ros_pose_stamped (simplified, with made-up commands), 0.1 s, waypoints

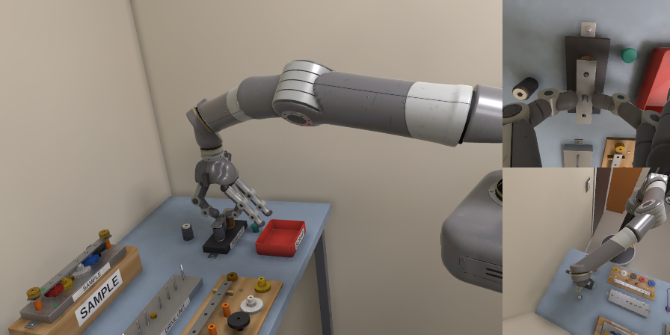R 799 31 919, 0 0 -100, -94 -35 -1, 17, tips 0 -23 158, 30 119 162, 0 17 159, -30 120 161. Base. Camera -104 815 1527, 65 -66 -37, -74 -66 -13
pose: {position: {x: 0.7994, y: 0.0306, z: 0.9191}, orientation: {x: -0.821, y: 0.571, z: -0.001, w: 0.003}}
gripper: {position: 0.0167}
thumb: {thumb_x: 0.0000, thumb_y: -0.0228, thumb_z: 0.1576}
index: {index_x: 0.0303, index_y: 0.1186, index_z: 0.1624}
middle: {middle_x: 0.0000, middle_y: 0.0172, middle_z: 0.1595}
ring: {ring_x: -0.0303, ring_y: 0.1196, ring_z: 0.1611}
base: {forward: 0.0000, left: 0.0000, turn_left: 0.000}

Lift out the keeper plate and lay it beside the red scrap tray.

pose: {position: {x: 0.7994, y: 0.0308, z: 0.9273}, orientation: {x: -0.823, y: 0.569, z: -0.001, w: 0.001}}
gripper: {position: 0.0019}
thumb: {thumb_x: 0.0000, thumb_y: -0.0195, thumb_z: 0.1565}
index: {index_x: 0.0303, index_y: 0.1132, index_z: 0.1666}
middle: {middle_x: 0.0000, middle_y: 0.0112, middle_z: 0.1567}
ring: {ring_x: -0.0303, ring_y: 0.1104, ring_z: 0.1679}
base: {forward: 0.0005, left: 0.0000, turn_left: 0.000}
